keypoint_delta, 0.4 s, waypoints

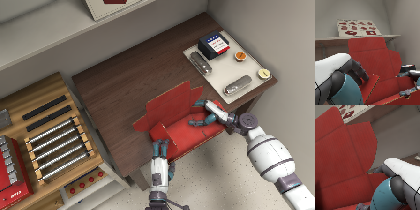R 106 986 444, -89 42 -15, -32 -38 87, 33, tips 31 35 151, 30 91 154, 6 86 154. L 0 911 248, 25 66 71, 28 65 -71, 85, tips 22 -5 153, 30 -111 155, 6 -109 154. Base. Camera 1754, -4 89 46, 100 5 0

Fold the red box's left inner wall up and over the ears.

R499504497503507493497498510t491490501i500497500m500502501 L505486543486522427524566457t499498500i500501500m500501500 B500500500
